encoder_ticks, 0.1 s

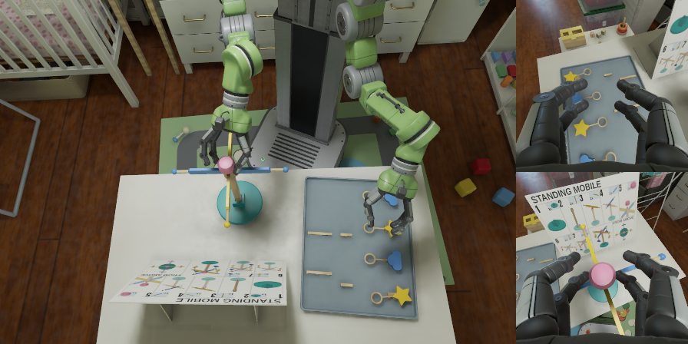R joints -32 -20 76 76 16 -110 145, 558 7 328, 71 6 -71, 9 -100 0, 61, tips 18 -39 147, 18 39 147, -18 28 150, -18 -28 150. L joints 40 -13 35 103 57 -104 95, 511 424 215, 71 6 -70, 9 -100 0, 42, tips 19 29 146, 18 -29 147, -18 -29 146, -18 28 146. Torso joints 783. Base. Camera 872 306 1201, -34 -22 -91, -42 91 -7
1681,1823,2910,2910,2232,802,3701,61,18,-39,147,18,39,147,-18,28,150,-18,-28,150,2502,1899,2448,3222,2694,865,3128,42,19,29,146,18,-29,147,-18,-29,146,-18,28,146,783,0,0,2048

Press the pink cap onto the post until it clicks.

1681,1819,2910,2914,2231,806,3701,62,18,-39,147,18,39,147,-18,17,148,-18,-17,148,2502,1900,2448,3222,2694,865,3128,42,19,29,146,18,-29,147,-18,-28,146,-18,28,146,783,0,0,2048
